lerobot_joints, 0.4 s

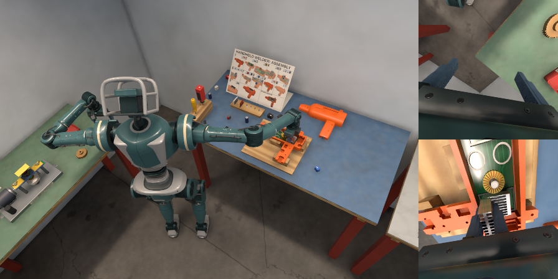R joints 65 104 -89 64 -74 72 -103, 193 -745 72, 0 -1 -100, 87 -50 0, 17. L joints 132 97 -125 130 -89 98 -146, 299 388 154, 1 0 -100, 1 100 0, 110. Torso joints 426. Base. Camera -830 -514 1471, 59 14 -80, 7 -99 -12
{"right_j1.pos": 65.0, "right_j2.pos": 104.4, "right_j3.pos": -89.1, "right_j4.pos": 63.8, "right_j5.pos": -74.1, "right_j6.pos": 72.1, "right_j7.pos": -103.1, "right_grip.pos": 16, "left_j1.pos": 131.8, "left_j2.pos": 97.0, "left_j3.pos": -124.5, "left_j4.pos": 130.0, "left_j5.pos": -89.3, "left_j6.pos": 97.9, "left_j7.pos": -146.0, "left_grip.pos": 100, "t1.pos": 425.7, "forward.pos": 0.0, "left.pos": 0.0, "turn_left.pos": 0.0}

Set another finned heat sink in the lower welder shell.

{"right_j1.pos": 64.0, "right_j2.pos": 110.8, "right_j3.pos": -85.8, "right_j4.pos": 74.9, "right_j5.pos": -76.2, "right_j6.pos": 73.6, "right_j7.pos": -97.7, "right_grip.pos": 0, "left_j1.pos": 131.8, "left_j2.pos": 97.0, "left_j3.pos": -124.5, "left_j4.pos": 130.0, "left_j5.pos": -89.3, "left_j6.pos": 97.9, "left_j7.pos": -145.9, "left_grip.pos": 100, "t1.pos": 425.5, "forward.pos": 0.0, "left.pos": 0.0, "turn_left.pos": 0.0}
